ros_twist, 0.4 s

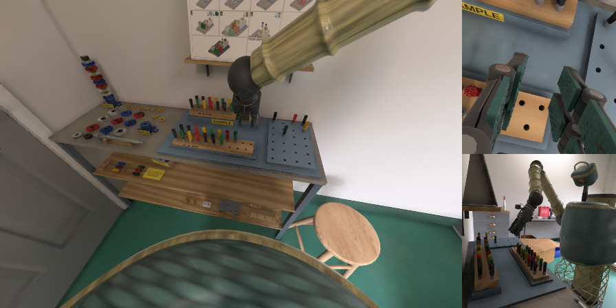R 625 87 153, 55 3 -83, 5 -100 0, 34. Base. Camera 127 20 487, 66 17 -73, 25 -97 0

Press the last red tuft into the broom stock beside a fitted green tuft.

twist: {linear: {x: 0.120, y: -0.192, z: -0.014}, angular: {x: 0.00, y: 0.00, z: 0.00}}
gripper: {position: 0.034}
cmd_vel: {linear: {x: 0.000, y: 0.000}, angular: {z: 0.000}}
